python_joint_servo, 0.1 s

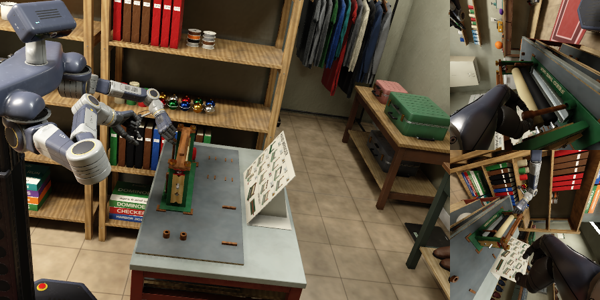R joints 36 99 -73 138 56 -64 10, 361 10 396, 72 4 -69, 0 100 6, 18, tips 15 24 124, 15 70 126, 6 44 74, -10 40 66, -21 39 60. L joints 93 71 -98 67 134 -65 -150, 459 480 165, 71 1 -71, -1 100 0, 4, tips 16 -32 124, 16 -59 125, 7 -45 63, -10 -43 55, -22 -42 51. Torso joints 667. Base. Camera 585 -1365 1114, 6 89 -46, 99 1 14
right.servo_j([0.627, 1.730, -1.282, 2.402, 0.977, -1.117, 0.174])
right.gripper.move(0.018)
right.move_thumb(0.015, 0.024, 0.124)
right.move_index(0.015, 0.070, 0.126)
right.move_middle(0.006, 0.044, 0.074)
right.move_ring(-0.010, 0.040, 0.066)
right.move_little(-0.021, 0.039, 0.060)
left.servo_j([1.626, 1.239, -1.706, 1.164, 2.331, -1.137, -2.616])
left.gripper.move(0.004)
left.move_thumb(0.016, -0.032, 0.124)
left.move_index(0.016, -0.059, 0.125)
left.move_middle(0.007, -0.045, 0.063)
left.move_ring(-0.010, -0.043, 0.055)
left.move_little(-0.022, -0.042, 0.051)
torso.move(0.667)
base.move(0.000, 0.000, 0.000)

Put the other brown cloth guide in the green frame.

right.move_thumb(0.016, 0.024, 0.124)
right.move_index(0.015, 0.070, 0.125)
right.move_middle(0.006, 0.043, 0.073)
right.move_ring(-0.010, 0.040, 0.065)
left.servo_j([1.627, 1.234, -1.708, 1.166, 2.328, -1.133, -2.617])
left.gripper.move(0.000)
left.move_thumb(0.018, -0.052, 0.117)
left.move_index(0.019, -0.041, 0.118)
left.move_middle(0.007, -0.045, 0.062)
left.move_little(-0.021, -0.042, 0.051)
